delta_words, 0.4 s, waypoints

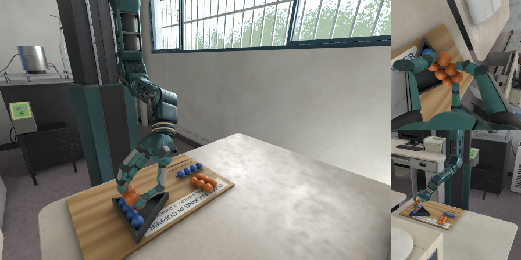R -163 290 366, -58 66 -48, -81 -41 42, 54, tips 0 -49 152, 6 4 152, -43 25 152. Base. Camera 396, 0 35 94, 100 -1 0

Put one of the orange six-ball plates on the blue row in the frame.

R right 10 down 9 away 5 tipnear 6 tipleft 3 close 15t500511498i489494493m514492498 B500500500
